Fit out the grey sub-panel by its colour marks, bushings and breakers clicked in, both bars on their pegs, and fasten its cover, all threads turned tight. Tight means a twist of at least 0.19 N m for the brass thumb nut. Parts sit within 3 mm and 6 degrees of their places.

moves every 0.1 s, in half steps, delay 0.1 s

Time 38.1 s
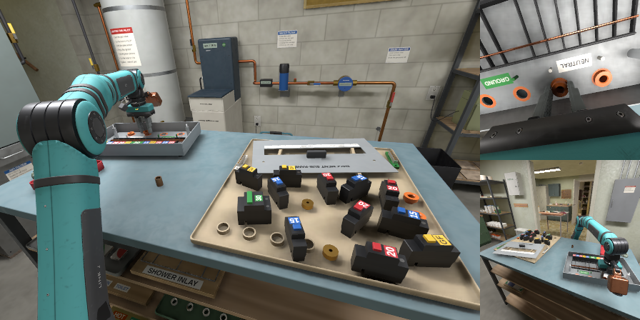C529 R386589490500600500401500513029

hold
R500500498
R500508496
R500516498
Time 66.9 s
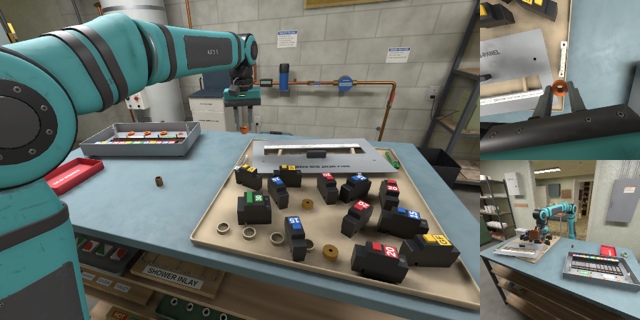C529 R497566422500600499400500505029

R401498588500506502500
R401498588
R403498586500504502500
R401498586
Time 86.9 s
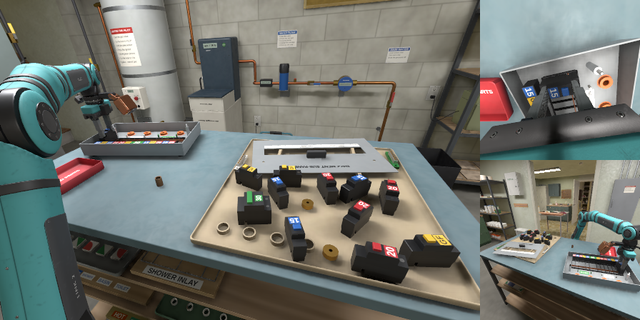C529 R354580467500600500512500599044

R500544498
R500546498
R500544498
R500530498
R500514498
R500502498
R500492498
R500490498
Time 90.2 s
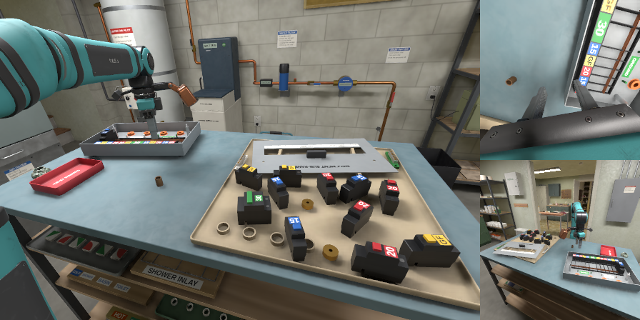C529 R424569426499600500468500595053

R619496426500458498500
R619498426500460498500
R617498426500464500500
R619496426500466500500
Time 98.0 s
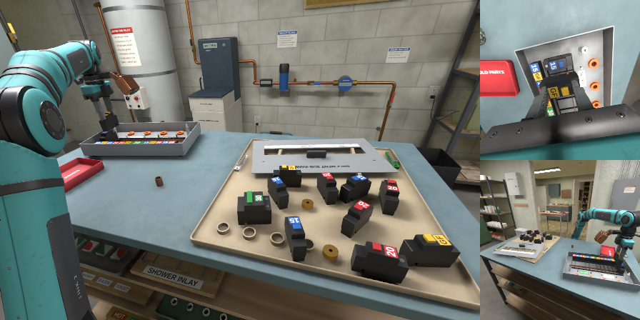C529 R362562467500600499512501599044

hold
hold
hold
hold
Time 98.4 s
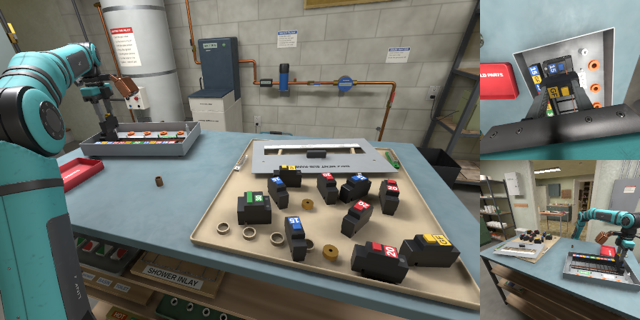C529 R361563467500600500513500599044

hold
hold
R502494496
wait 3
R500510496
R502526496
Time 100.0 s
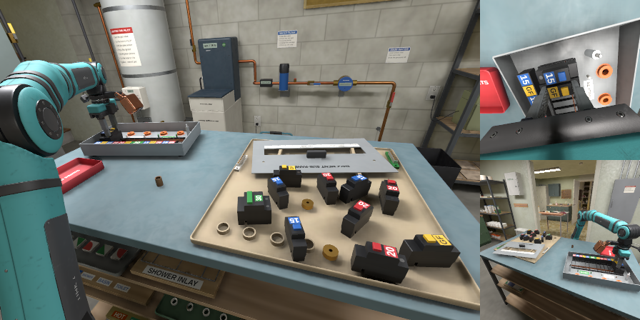C529 R361580467500600500513500599044

R500536498
R500544498
R500546500
R500544500
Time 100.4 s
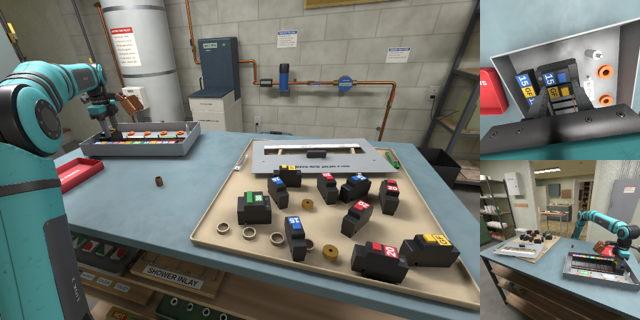C529 R361580466500600501512499599044

R500528500
R500512500
R500500500
R500492498
R500490498
hold
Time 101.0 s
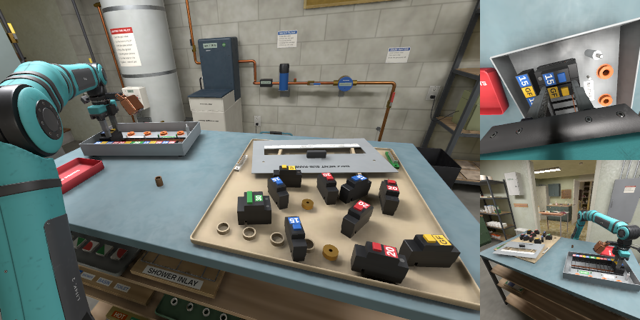C529 R361580467500600500513500599044

hold
R502490496498500500510
R502490496498500500509
hold
hold
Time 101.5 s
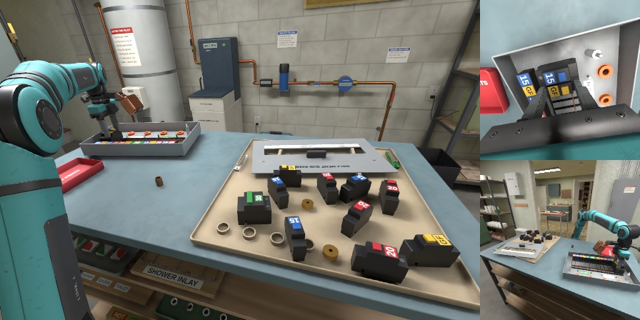C529 R361579467500600500513500599053

R500494498
R500476498
R506456494
R530444476
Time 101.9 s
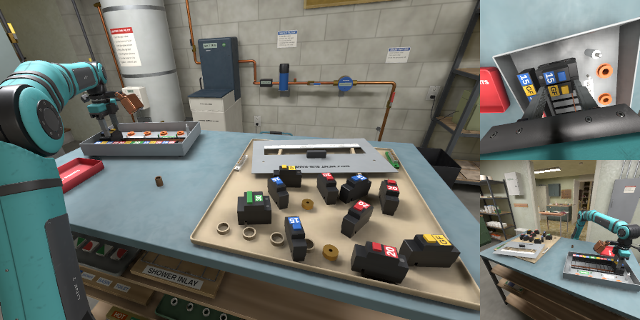C529 R361578467500600499513501599053

R561446455
R589458437502498500500
R605476429
R608490425500496500500
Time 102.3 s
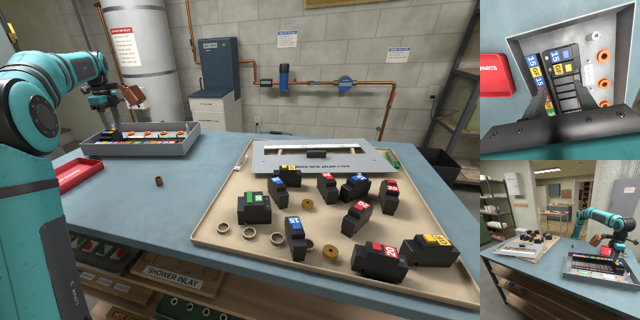C529 R370570461500600500512500599053

R610496423500496500500
R610496423500494500500
R612496423500494498500
R612496423500494498500
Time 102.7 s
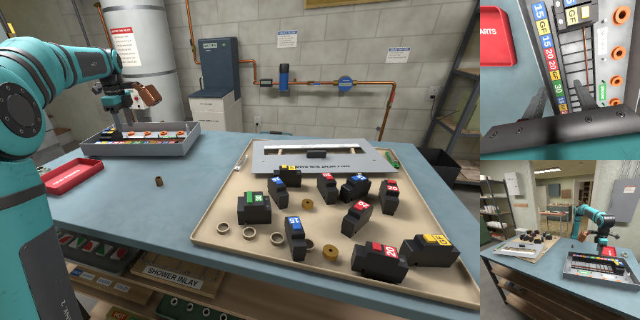C529 R389569448499600500510500600053

R612498423500494498500
R610496423500492498500
R610496423500490498500
R610496423500490498500
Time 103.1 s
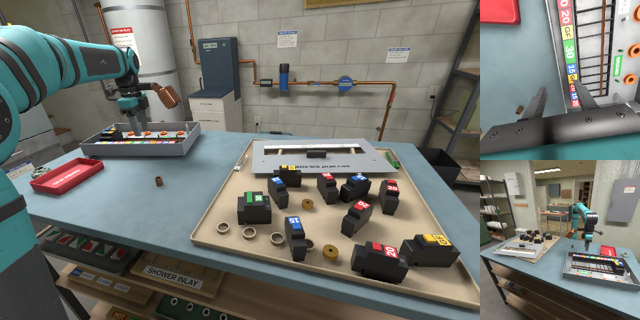C529 R410569435499600500506500600053

R612496423500490500500
R612496423500490500500
R612498423500488498500
R610498423500486498500
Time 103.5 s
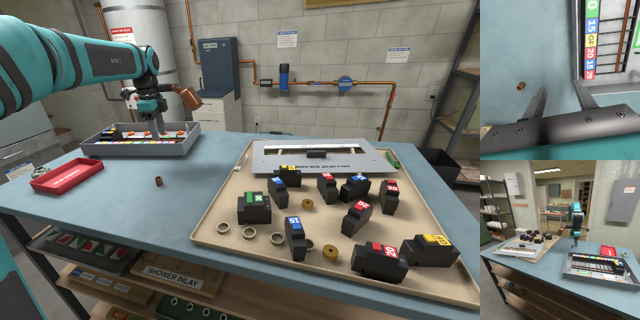C529 R430569422499600500499500600053

R610498423500486498500
R610496423500486498500
R612496423500488498500
R612496423500488498500
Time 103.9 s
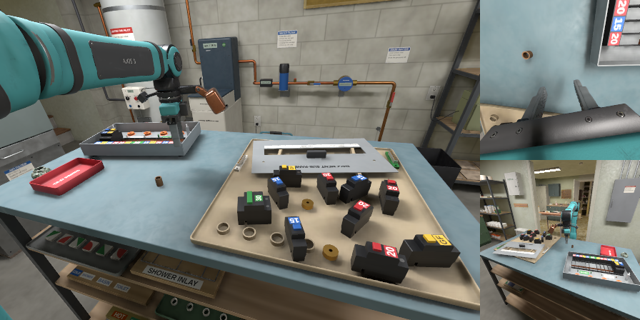C529 R449569408499600500491500600053

R612498423500490498500
R612496423500490498500
R612498423500490498500
R612496423500490498500
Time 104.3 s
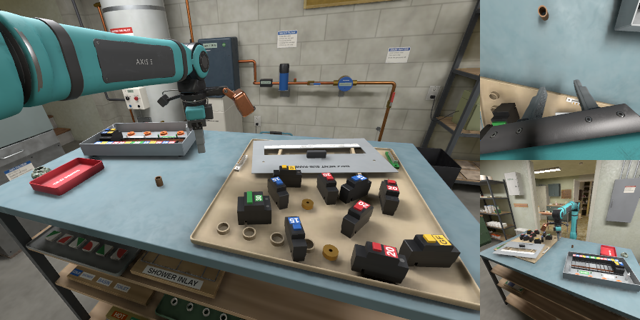C529 R469569395499600500484500599053

R610498423500492498500
R610498425498494498500
R610498425498494498500
R612500425
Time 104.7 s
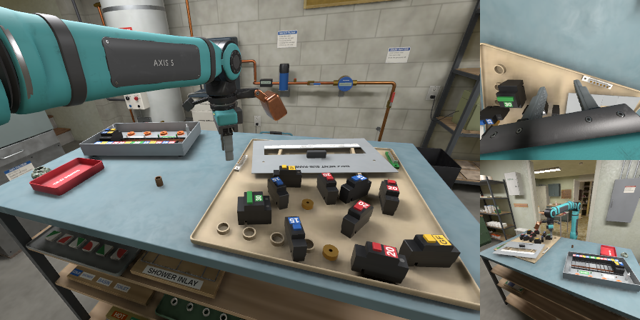C529 R489569382499600500478500598053

R610502425500496500500
R605508427500496500500
R593514436500496498500
R568520452
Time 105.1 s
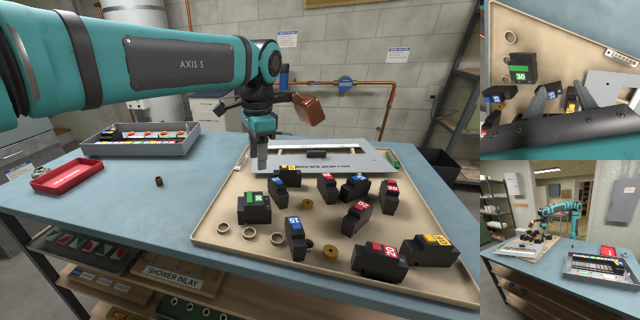C529 R509570369499600500476499597053

R542522473
R519516488
hold
hold
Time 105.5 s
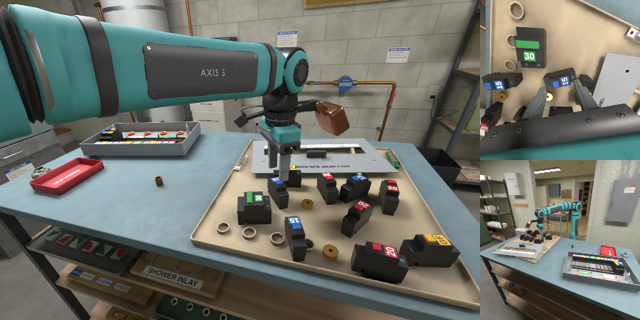C529 R519574362500600500475500597053

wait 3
R498498500
hold
R496500500
hold
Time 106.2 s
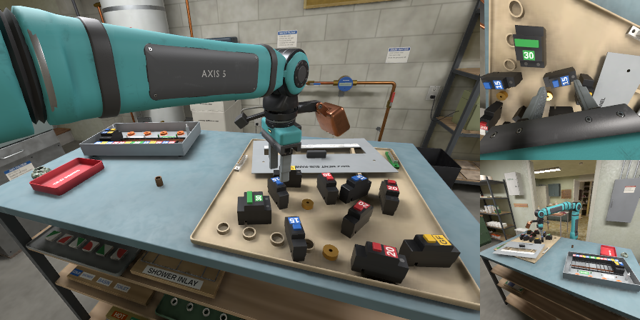C529 R519574362500600500475500597053

R498498500
hold
hold
R498518498
R498538496
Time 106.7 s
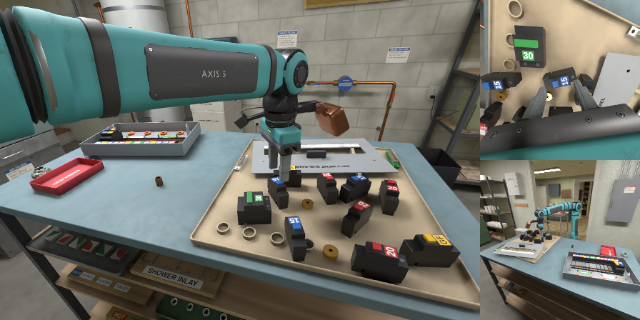C529 R519574363500600500475500597053

R498548496
R498542498
R498524498
hold
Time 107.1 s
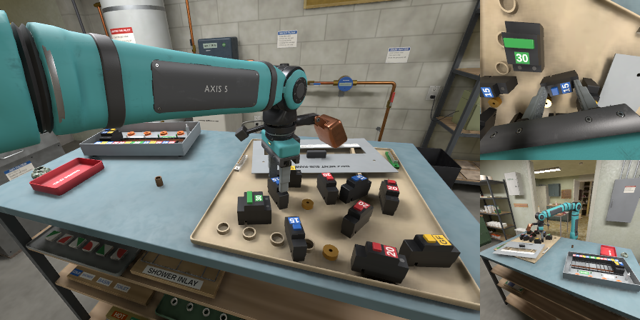C529 R519582362500600500475500597053

R498500498
R498498500500500500460
R498498500500500500460
R500498500500500500460
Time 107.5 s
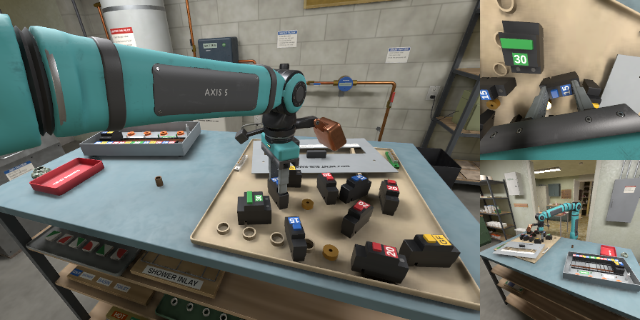C529 R518583362500600500475500597044

R500498498500500500490
R500498498500500500490
R498498498500500500490
hold
hold
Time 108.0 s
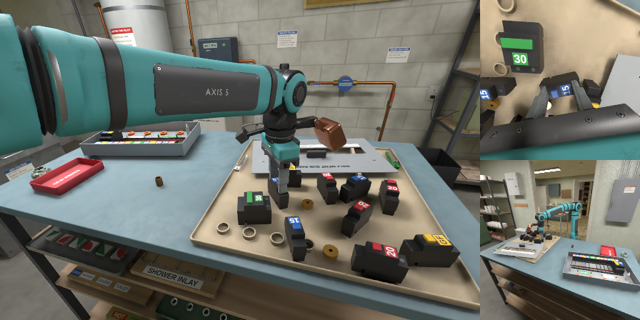C529 R519583362500600500475500597044

hold
hold
R498476498
R500452498
R500416500
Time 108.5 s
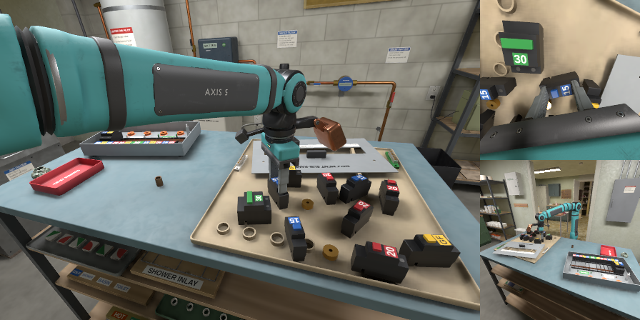C529 R518582362500600500475500597044

R496396502500498500500
R479394514500494500500
R460408525500486500500
R439438541500476500500
